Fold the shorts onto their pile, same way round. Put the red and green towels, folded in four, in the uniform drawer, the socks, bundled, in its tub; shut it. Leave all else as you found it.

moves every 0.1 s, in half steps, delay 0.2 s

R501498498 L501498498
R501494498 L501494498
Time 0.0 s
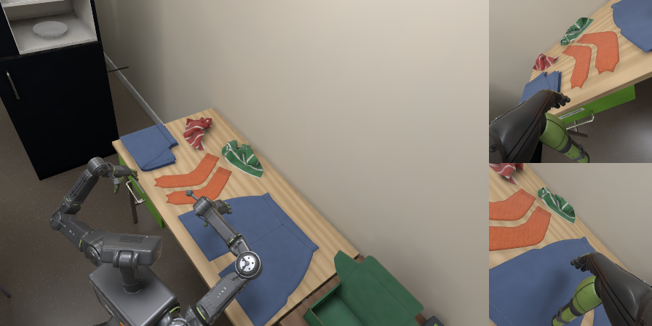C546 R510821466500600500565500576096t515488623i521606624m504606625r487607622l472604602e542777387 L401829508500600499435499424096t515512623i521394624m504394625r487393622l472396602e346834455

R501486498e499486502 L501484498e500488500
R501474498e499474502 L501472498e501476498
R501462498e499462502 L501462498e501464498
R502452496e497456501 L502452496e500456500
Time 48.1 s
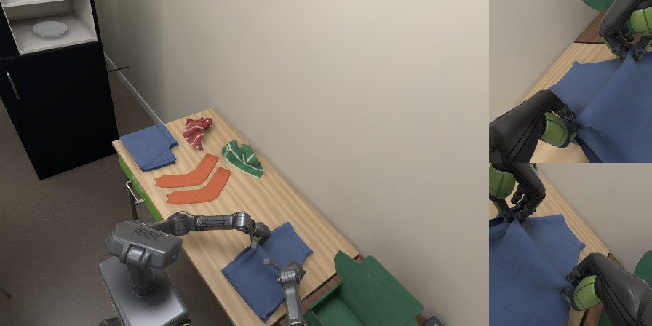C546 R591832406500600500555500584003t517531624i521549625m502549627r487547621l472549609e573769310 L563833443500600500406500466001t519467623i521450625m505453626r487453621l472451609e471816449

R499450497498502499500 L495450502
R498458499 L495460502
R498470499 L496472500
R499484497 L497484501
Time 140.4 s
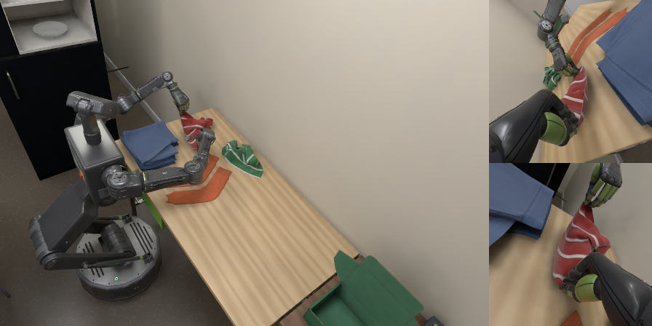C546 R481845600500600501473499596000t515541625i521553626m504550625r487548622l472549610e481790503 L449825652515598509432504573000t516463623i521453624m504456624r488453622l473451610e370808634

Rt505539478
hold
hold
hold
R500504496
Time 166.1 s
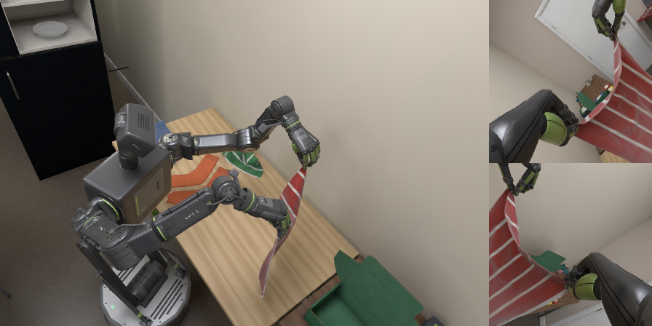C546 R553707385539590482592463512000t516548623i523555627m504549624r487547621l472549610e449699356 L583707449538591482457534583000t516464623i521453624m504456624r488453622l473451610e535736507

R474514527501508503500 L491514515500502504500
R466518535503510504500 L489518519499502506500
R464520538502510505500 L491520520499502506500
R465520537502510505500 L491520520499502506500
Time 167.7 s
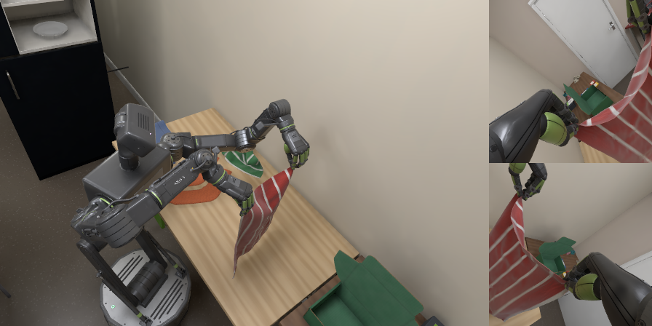C546 R528725413523595479596473487000t516548623i523555627m504549624r487547621l472549610e445689365 L578725464523595481455528585000t515464623i521453624m504455624r488453622l473451610e533750521

R465520537503510504500e507490528 L490522517500502504500
R466520535502508505500e506490529 L491518518500502504500
R471516528503508504500 L491516514500500504500
R477512520503506504500 L493510510500500504500
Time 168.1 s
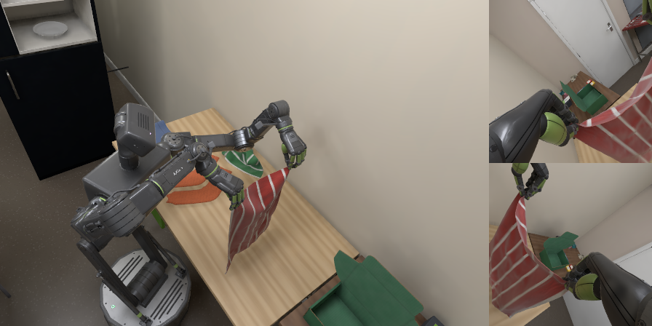C546 R520730422519596479595477480000t516549623i523555627m504549624r487547621l472549610e446686371 L576730468518596480454527585000t515464623i521453624m504456624r488453622l473451610e532754525

R487506509
L496500498
hold
hold
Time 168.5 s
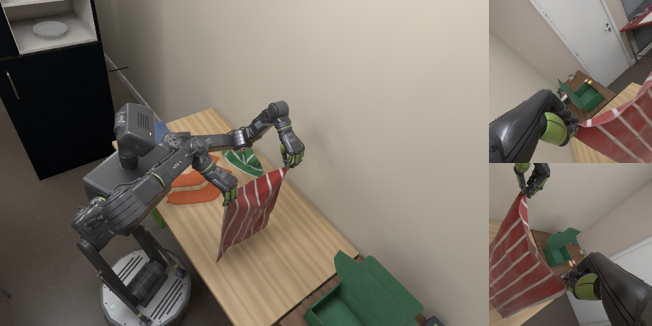C546 R516733427515597479595480476000t516549623i523555627m504549624r487547621l472549610e446685375 L575733471515597479454526585000t516464623i521453624m504455624r488453622l473451610e531756528

hold
hold
hold
hold
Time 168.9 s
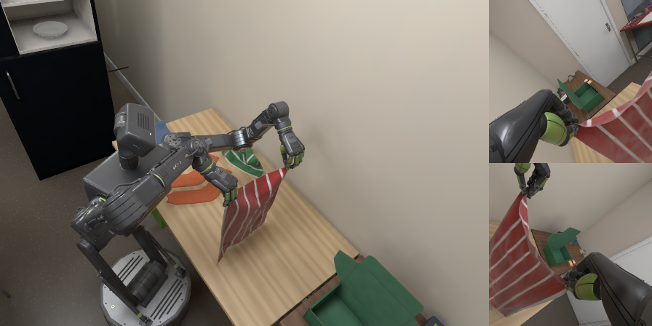C546 R516733426515597479595480476000t516549623i523555627m504549624r487547621l472549610e447685375 L575733471515597480454525585000t516464623i521453624m504455624r488453622l473451610e531756528

hold
hold
hold
hold
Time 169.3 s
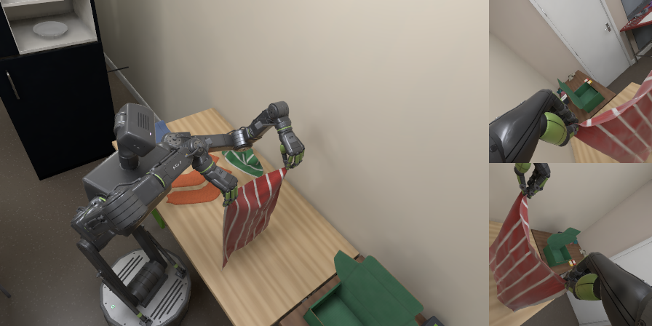C546 R516733427515597479595480476000t516549623i523555627m504549624r487547621l472549610e447685375 L575733471515597480454525585000t516464623i521453624m504455624r488453622l473451610e531756528

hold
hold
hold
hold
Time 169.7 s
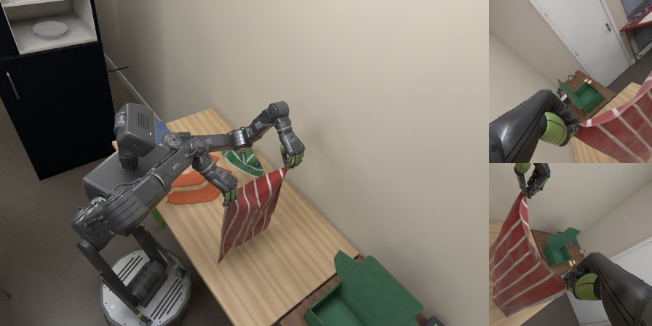C546 R516733427515597479595480476000t516549623i523555627m504549624r487547621l472549610e447685375 L575733471515597480454525585000t516464623i521453624m504456624r488453622l473451610e531756528

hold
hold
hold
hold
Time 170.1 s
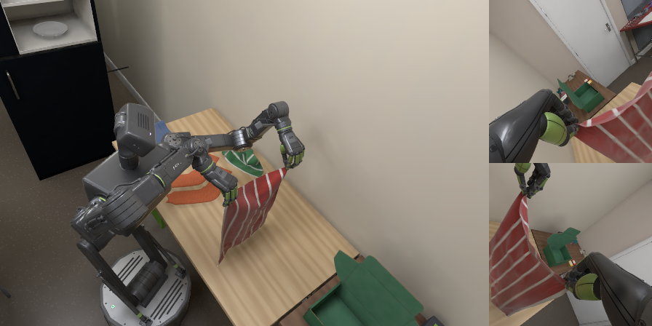C546 R516733427515597479595480476000t516549623i523555627m504549624r487547621l472549610e447685375 L575733471515597480454525585000t516464623i521453624m504456624r488453622l473451610e531756528

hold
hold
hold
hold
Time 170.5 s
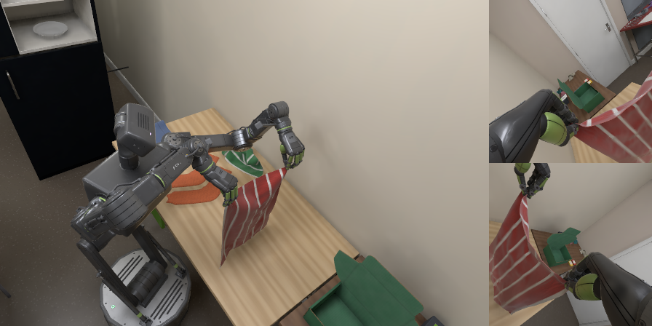C546 R516733427515597479595480476000t516549623i523555627m504549624r487547621l472549610e447685375 L575733471515597480454525585000t516464623i521453624m504456624r488453622l473451610e531756528

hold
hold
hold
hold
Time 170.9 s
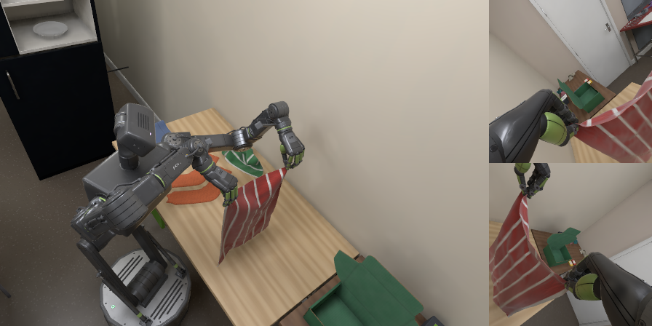C546 R516733427515597479595480476000t516549623i523555627m504549624r487547621l472549610e447685375 L575733471515597480454525585000t516464623i521453624m504456624r488453622l473451610e531756528

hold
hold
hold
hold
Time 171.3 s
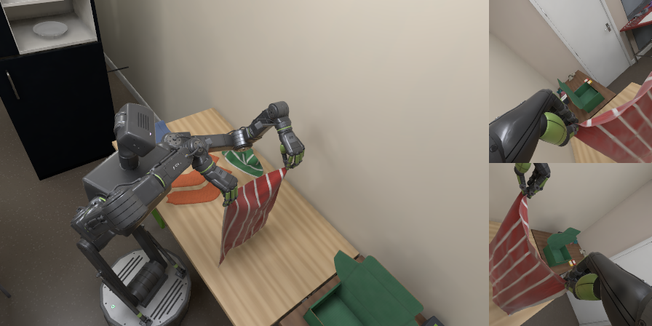C546 R516733427515597479595480476000t516549623i523555627m504549624r487547621l472549610e447685375 L575733471515597480454525585000t516464623i521453624m504456624r488453622l473451610e531756528

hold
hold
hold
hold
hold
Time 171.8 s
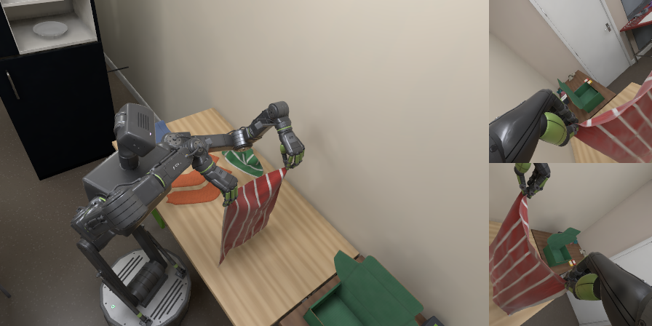C546 R516733427515597479595480476000t516549623i523555627m504549624r487547621l472549610e447685375 L575733471515597480454525585000t516464623i521453624m504456624r488453622l473451610e531756528

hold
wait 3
R502504490 L503502493
R507510481498500499500 L510510483498500499500
R514518471 L520520472
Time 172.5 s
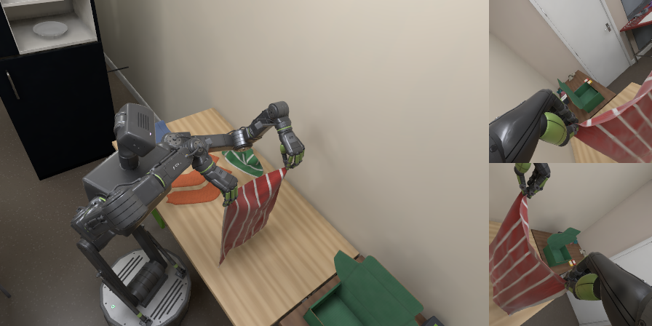C546 R516733426515597479595480476000t516549623i523555627m504549624r487547621l472549610e447685375 L575733471515597479454525585000t516464623i521453624m504456624r488453622l473451610e531756528

R520524463499500497500 L524524467499500497500
R521528459497500496500 L526526464497500496500
R521528461 L526526464
R521528464496502498500 L525526465497500496500
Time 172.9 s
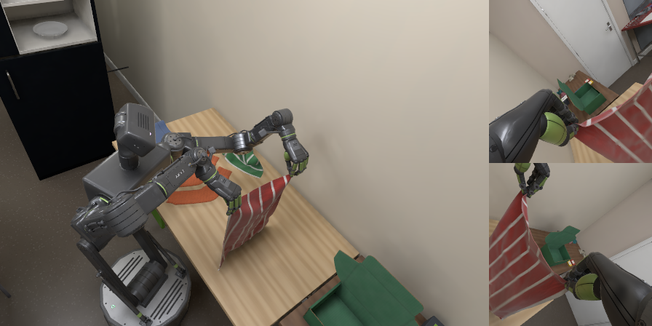C546 R520738420516596478595479476000t516549623i523555627m504549624r487547621l472549610e448687371 L581738465516596478454527585000t516464623i521453624m504456624r488453622l473451610e531758525

R521528464e509514486 L522528466
R521528464497500496500e508516484 L522528466
R521530464e509520482 L521528464496500498500
R522530462499500497500e510520483 L522530462
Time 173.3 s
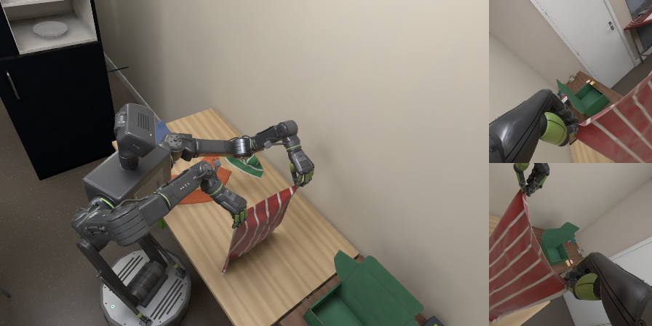C546 R526745412517596476594477476000t516549623i523555627m504549624r487547621l472549610e450691367 L587745457517596477455529585000t516464623i521453624m504456624r488453622l473451610e532762521

R522530462499500497500 L523530465497500496500
R521530464496500498500 L523528465
R521532466496500498500 L521530464
R521530466 L521530466497498496500
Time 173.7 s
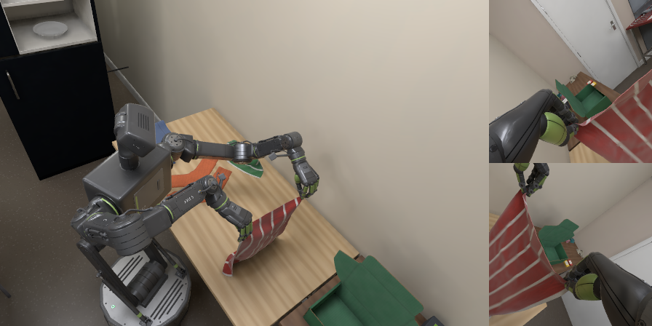C546 R532752404519595475594475477000t516549623i523555627m504549624r487547621l472549610e451695363 L593752449519595475455531584000t516464623i521453624m504456624r488453622l473451610e533765516

R521532464499502497500 L522530466
R521530464497502496500 L521530466496500498500
R521532466497500496500 L521530466
R521532466e511520492 L522532466499500497500
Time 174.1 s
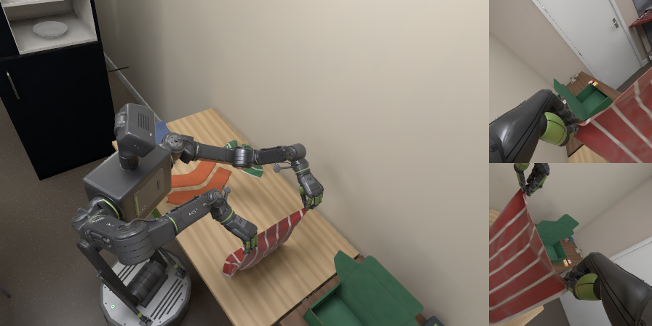C546 R538759396520594473594474477000t516549623i523555627m504549624r487547621l472549610e454700359 L599759441520594473455533583000t516464623i521453624m504456624r488453622l473451610e533768511

R521532466496500498500 L522530466497500496500
R521532466 L521530466
R521532466497500496500 L520532467499500497500
R521532466 L521532466497500496500
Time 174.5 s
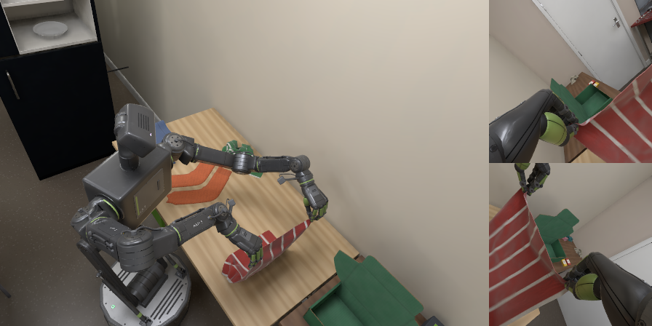C546 R543767389521594471593472478000t516549623i523555627m504549624r487547621l472549610e456705357 L604767434521594472456535583000t516464623i521453624m504456624r488453622l473451610e533770505

R521532466499500497500 L521532466
R521534466496500498500 L520532467497498496500
R520534467 L520532467
R519534469497500496500e512524497 L520534467497500496500
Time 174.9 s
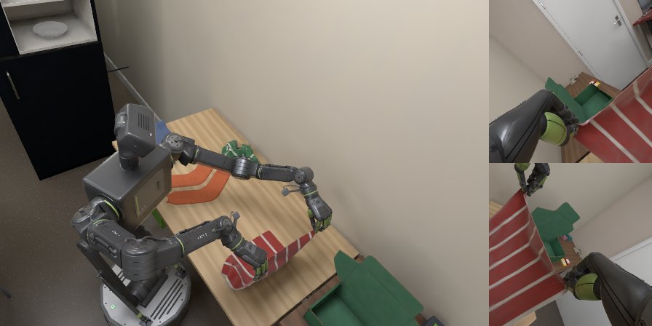C546 R549775381522593470593471478000t516549623i523555627m504549624r487547621l472549610e458711354 L610775426522593470456537582000t516464623i521453624m504456624r488453622l473451610e533771498

R520534467497500496500 L520532467
R520534467497500496500 L520532467496500498500
R520534467 L520532467496500498500
R520536467497500496500 L520534467497500496500
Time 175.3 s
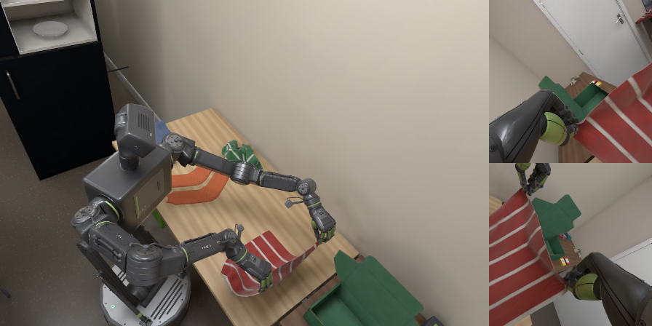C546 R554783374523592468593469479000t516549623i523555627m504549624r487547621l472549610e461716353 L615783419524592469457539581000t516464623i521453624m504456624r488453622l473451610e533770491

R519534469 L519532469t501485494i499511495
R514528476 L513526477499498497500
R509518482499500497500 L506516483t502481492i497512494m501504497
R502508492 L499508493499500497500t501483493i495509495
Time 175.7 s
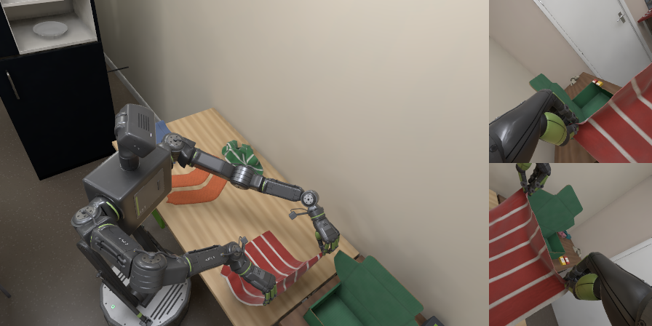C546 R560791367525591467592467479000t516549623i523555627m504549624r487547621l472549610e463723352 L621791412524591467458541581000t516464623i523454624m503455625r488453622l473451610e533765481

R499498497498502499500 Lt501485495i495508497m501503498
R497496501 Lt501488496i496507497
Lt501488496i496508496
Li497509496
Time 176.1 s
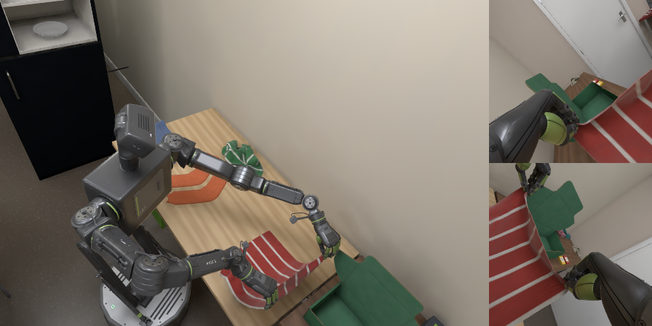C546 R561793365525591466592467479000t516549623i523555627m504549624r487547621l472549610e464726351 L622793410526591466458542581000t516462623i523454624m504455624r488453622l473451610e533762477

hold
Li500510496
hold
hold
